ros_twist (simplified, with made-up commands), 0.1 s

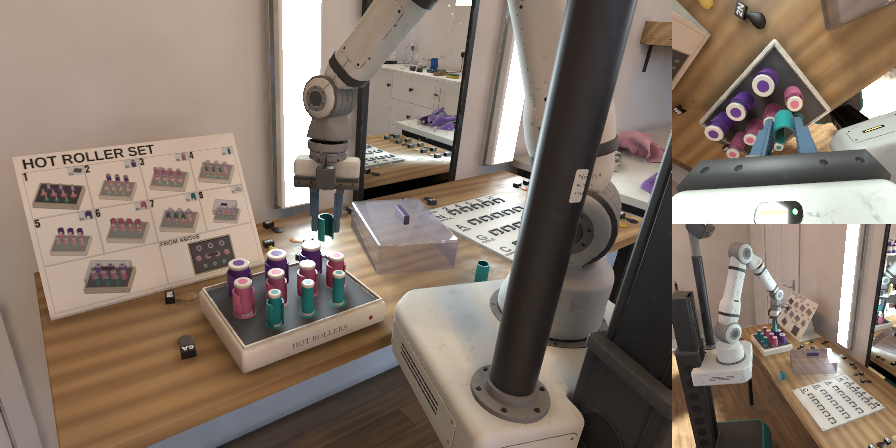R 321 284 172, -7 2 -100, -31 -95 0, 28. Base. Camera -446 467 533, 88 -23 -41, -24 -97 3

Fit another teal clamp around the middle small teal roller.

twist: {linear: {x: -0.187, y: 0.114, z: 0.003}, angular: {x: -0.05, y: 0.06, z: -0.05}}
gripper: {position: 0.018}
cmd_vel: {linear: {x: 0.000, y: 0.000}, angular: {z: 0.00}}
